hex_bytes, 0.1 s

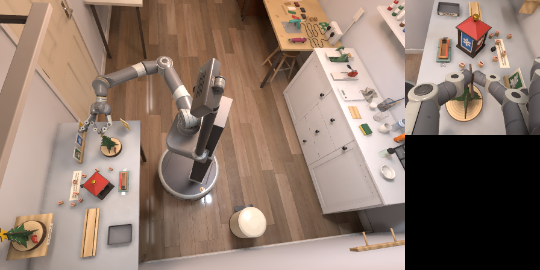R -473 1213 593, -3 60 -80, -100 -8 -2, 0, tips 0 -12 175, 30 101 174, 0 8 178, -30 95 176. Base. Camera 1477, 11 89 44, 99 -12 0

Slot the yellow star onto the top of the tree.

7CD7FC827800800800FFF800800800800800800800800800800800800800800800
